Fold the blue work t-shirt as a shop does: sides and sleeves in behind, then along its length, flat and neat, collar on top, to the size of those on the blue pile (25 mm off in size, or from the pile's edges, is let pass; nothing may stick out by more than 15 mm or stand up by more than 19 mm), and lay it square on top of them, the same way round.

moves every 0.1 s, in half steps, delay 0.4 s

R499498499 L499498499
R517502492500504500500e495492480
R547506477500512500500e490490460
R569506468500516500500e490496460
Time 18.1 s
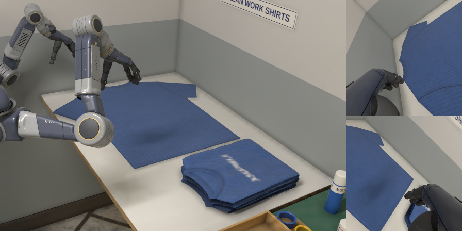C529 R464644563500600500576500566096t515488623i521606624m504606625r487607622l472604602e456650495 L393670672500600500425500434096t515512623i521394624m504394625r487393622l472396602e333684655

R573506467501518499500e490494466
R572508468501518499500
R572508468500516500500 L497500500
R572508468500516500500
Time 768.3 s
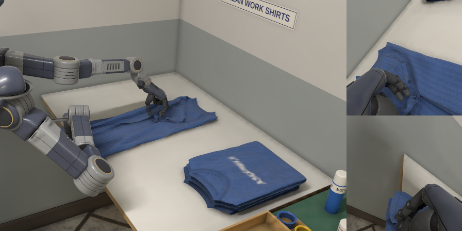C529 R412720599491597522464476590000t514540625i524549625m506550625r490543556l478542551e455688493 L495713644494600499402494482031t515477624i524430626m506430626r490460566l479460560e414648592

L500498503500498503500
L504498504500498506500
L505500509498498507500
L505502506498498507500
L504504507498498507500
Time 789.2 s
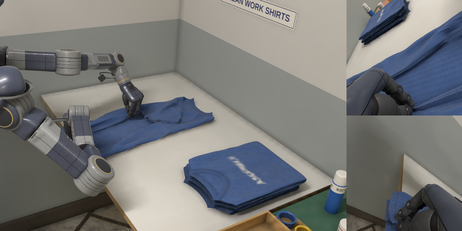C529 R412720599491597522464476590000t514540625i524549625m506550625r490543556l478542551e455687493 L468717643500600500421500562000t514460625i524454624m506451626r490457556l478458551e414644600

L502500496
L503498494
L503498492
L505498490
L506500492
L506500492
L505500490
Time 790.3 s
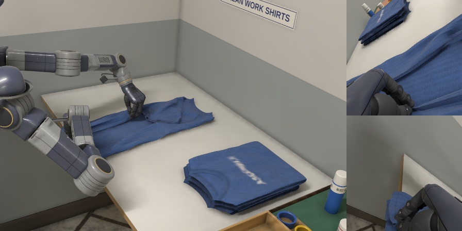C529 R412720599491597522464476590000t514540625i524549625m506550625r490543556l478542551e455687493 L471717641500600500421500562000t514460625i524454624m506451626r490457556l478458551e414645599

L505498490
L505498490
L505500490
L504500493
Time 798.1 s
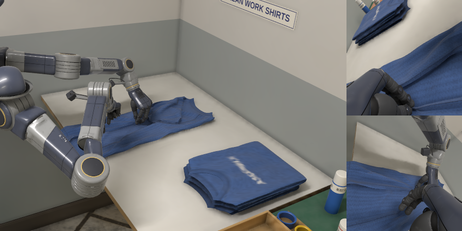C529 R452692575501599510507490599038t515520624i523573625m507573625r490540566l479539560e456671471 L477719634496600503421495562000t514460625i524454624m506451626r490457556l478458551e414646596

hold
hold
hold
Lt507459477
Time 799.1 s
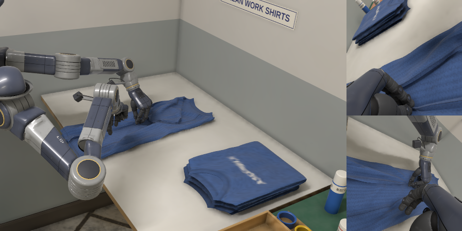C529 R458692572501599510510490599038t515520624i523573625m507573625r490540566l479539560e455671469 L477719634496600503421495562000t514460625i524454624m507451626r490457556l478458551e414646596

Li499498500m500499500r500500502
Lt500498500l500500502
hold
L496498501
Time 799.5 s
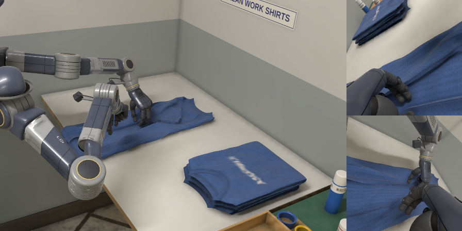C529 R458692572501599510510490599038t515520624i523573625m507573625r490540566l479539560e455671469 L477719634496600503421495562026t515474624i524433625m506432625r490460564l479460557e414646596

hold
L494498503
hold
L496498501
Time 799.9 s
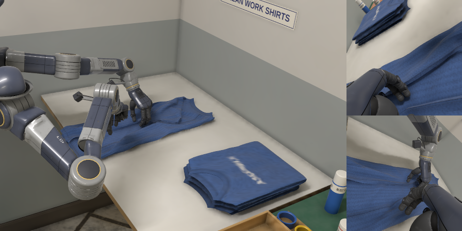C529 R458692572501599510510490599038t515520624i523573625m507573625r490540566l479539560e455671469 L477719635496600503421495562029t515475624i523431625m506431625r490460566l478461559e414646596

L496498501
L494498503
hold
L496496501
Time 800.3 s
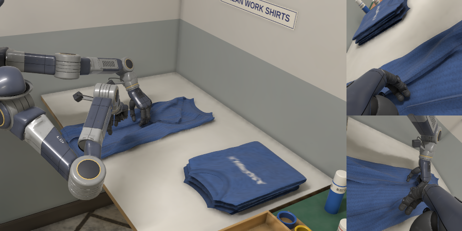C529 R458692572501599510510490599038t515520624i523573625m507573625r490540566l479539560e455671469 L477719635496600503421495562029t515475624i523431625m506431625r490460566l478461559e414646596

L496486501500498500500
L497472500500494500500
L500464497500492500500
L501464499500490500500
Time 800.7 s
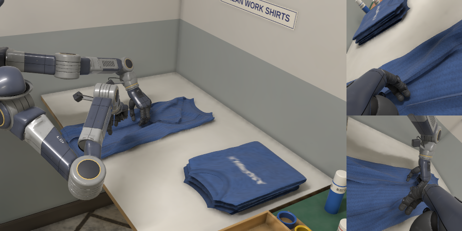C529 R458692572501599510510490599038t515520624i523573625m507573625r490540566l479539560e455671469 L476719635496600503421495562029t515475624i523431625m506431625r490460566l478461559e414646596

L501470499500486500500
L503476500500482497500e499482484
L506480497500482497500e498482483
L509480497499480499500
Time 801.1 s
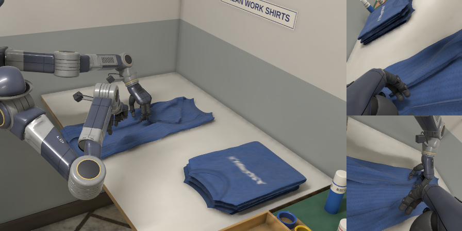C529 R458692572501599510510490599038t515520624i523573625m507573625r490540566l479539560e455671469 L477713635496600503419495558029t515475624i523431625m506431625r490460566l478461559e414643594

L510480496499478499500
L513482496500478497500
L514484498500480497500
L516486496500480497500
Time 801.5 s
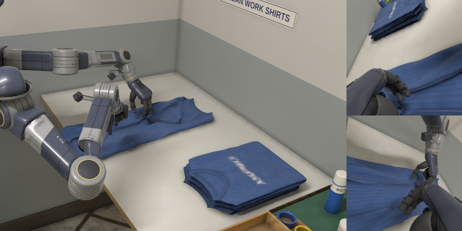C529 R458692572501599510510490599038t515520624i523573625m507573625r490540566l479539560e455671469 L478708635497600502412496547029t515475624i523431625m506431625r490460566l478461559e414639590

L516490496500480497500
L517492495499480499500
L517494495499482499500
L516494496500484497500
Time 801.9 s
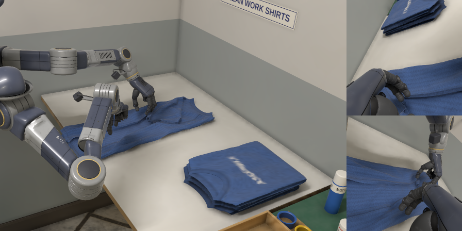C529 R458692572501599510510490599038t515520624i523573625m507573625r490540566l479539560e455671469 L482705634498600501405498532029t515475624i523431625m506431625r490460566l478461559e413638586

L514496495500486497500
L513498496500488497500e499498496
L507498499
L500498500500498500500
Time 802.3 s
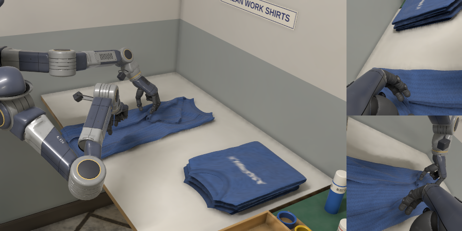C529 R458692572501599510510490599038t515520624i523573625m507573625r490540566l479539560e455671469 L486704633499600500402499518029t515475624i523431625m506431625r490460566l478461559e413638583

hold
hold
hold
B506500500
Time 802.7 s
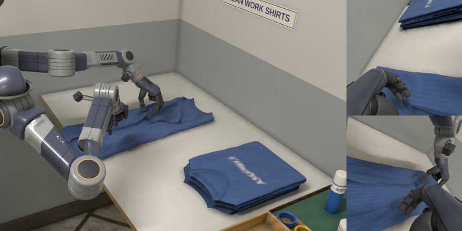C529 R458692572501599510510490599038t515520624i523573625m507573625r490540566l479539560e455671469 L489703632500600500401500511029t515475624i523431625m506431625r490460566l478461559e413638582

B518500500
B530500500
B540500500
B545500500
B546500500
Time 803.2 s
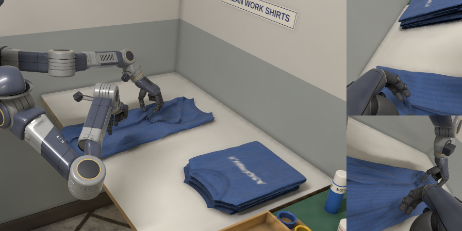C529 R458692573501599510510489599038t515520624i523573625m507573625r490540566l479539560e456671469 L489703632500600500401500511029t515475624i523431625m506431625r490460566l478461559e414638582

B542500500
B534500500
B523500500
B510500500
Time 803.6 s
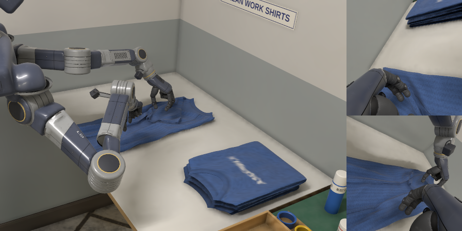C529 R472692582501599510510490599038t515520624i523573625m507573625r490540566l479539560e469671478 L503704642500600500401500511029t515475624i523431625m506431625r490460566l478461559e427638592

hold
hold
L499502499500502500500 B501500500
L504512502500504500500
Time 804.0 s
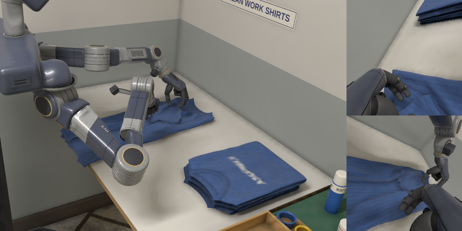C529 R485693590501599510510490599038t515520624i523573625m507573625r490540566l479539560e482671486 L516704650499600500401499511029t515475624i523431625m506431625r490460566l478461559e440638599

L506516500500506500500
L503512494500506500500
L500510492500506500500
L500512492500508500500
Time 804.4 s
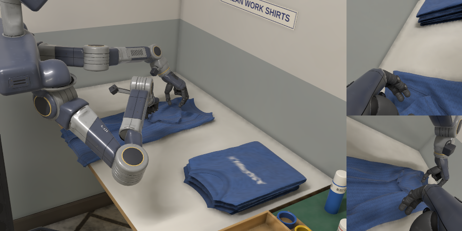C529 R485692589501599511510489599038t515520624i523573625m507573625r490540566l479539560e482671486 L516703649500600500401500511029t515475624i523431625m506431625r490460566l478461559e440638600

L503516494500510500500
L504518496499508499500
L502520496499508499500
L500518494500510500500
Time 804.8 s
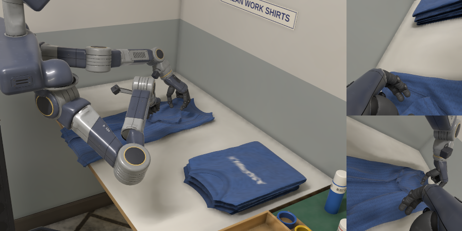C529 R486692590501599510510490599038t515520624i523573625m507573625r490540566l479539560e483671486 L517706649499600500401499516029t515475624i523431625m506431625r490460566l478461559e441640601

L500516497500508500500
L499518499500506500500
L499520499500504500500
L500518497
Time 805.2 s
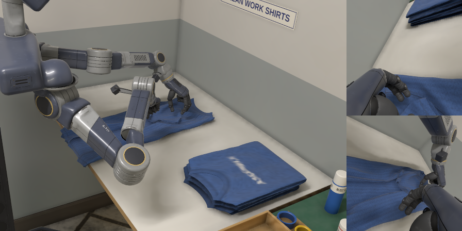C529 R486692590501599510510490599038t515520624i523573625m507573625r490540566l479539560e483671486 L519711648500600500403500522029t515475624i523431625m506431625r490460566l478461559e441642604

L499516499
L497514500
L497512500
L497510500
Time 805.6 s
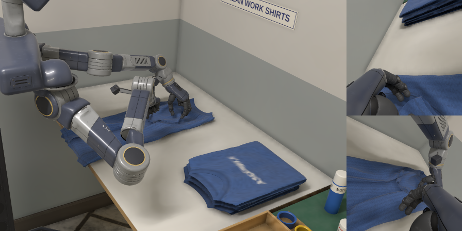C529 R485692590501599510510490599038t515520624i523573625m507573625r490540566l479539560e483671486 L519715647499600500404499527029t515475624i523431625m506431625r490460566l478461559e441645606

L497506500
hold
hold
Lt500497500i500504500m500504500
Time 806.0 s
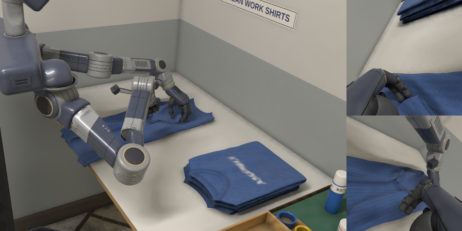C529 R486692590501599510510490599038t515520624i523573625m507573625r490540566l479539560e483671486 L519718647499600500404499528029t515475624i523431625m506431625r490460566l478461559e441647606

Lt500496500i500505500m500505500
Li500505500
Lt500496500i500505500m500505500
Lt500496500i500505500m500505500
Li500506500m500505500
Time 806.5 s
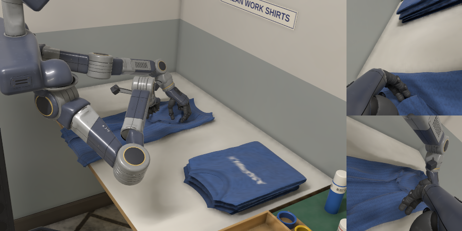C529 R486692590501599510510490599038t515520624i523573625m507573625r490540566l479539560e483671486 L519719646499600500404499527026t515474624i523433626m506433625r490460566l478461559e441648606

Lt500496500i500506500m500505500
Lt500496500i500506500m500505500
Lt500496500i500506500m500505500
Lt500496500i500506500m500505500
